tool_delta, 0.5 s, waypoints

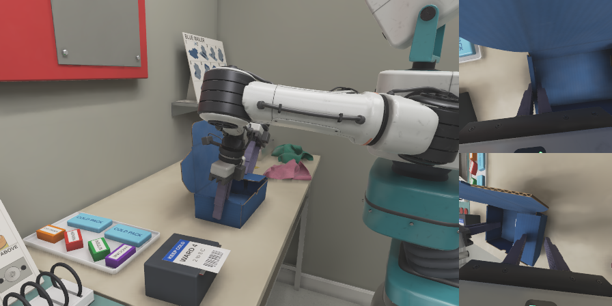R 70 348 1004, -25 86 -45, 33 51 79, 49. L -19 396 786, -16 98 6, 41 1 91, 9. Base. Camera 429, 1 27 96, 100 -3 0

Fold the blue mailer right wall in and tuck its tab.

R500482516483501499500 L500500501500500500498
